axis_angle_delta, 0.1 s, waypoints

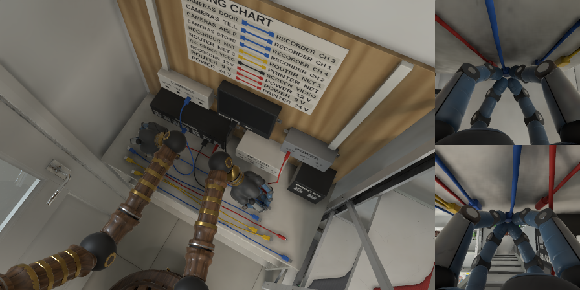R 714 -210 39, -1 -69 -72, 71 -51 49, 7, tips 0 -17 177, 18 6 178, 2 10 174, -9 -2 174. L 716 354 40, 3 69 -72, -72 -49 -49, 8, tips 0 18 177, 18 -6 177, 2 -10 173, -10 1 173. Base. Camera 409 -166 1264, 33 17 -93, 48 -88 0

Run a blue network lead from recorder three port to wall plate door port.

right position: 0.0 0.0 1.0; rotation: -0.86 0.01 -0.51 0.2; gripper: 0.9; thumb: 0.0 0.1 0.0; index: -0.5 -0.6 -0.2; middle: -0.2 0.3 0.2; ring: -0.2 0.2 0.2
left position: 0.0 0.0 1.0; rotation: 0.75 0.26 0.60 0.2; gripper: 1.1; thumb: 0.0 -0.1 -0.1; index: -0.3 0.6 -0.1; middle: -0.2 -0.4 0.3; ring: -0.5 -0.1 0.3
base: -0.1 0.0 0.0
